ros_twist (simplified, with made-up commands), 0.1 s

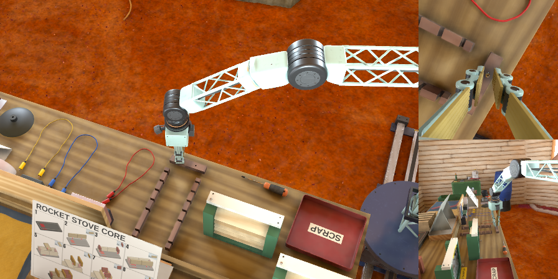R 1039 344 52, 1 0 -100, 33 -94 1, 20. Base. Camera 539 1312 1822, 20 -51 -84, -93 -36 0

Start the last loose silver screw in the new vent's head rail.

twist: {linear: {x: 0.000, y: 0.000, z: 0.000}, angular: {x: 0.00, y: 0.00, z: 0.00}}
gripper: {position: 0.000}
cmd_vel: {linear: {x: 0.000, y: 0.000}, angular: {z: 0.00}}
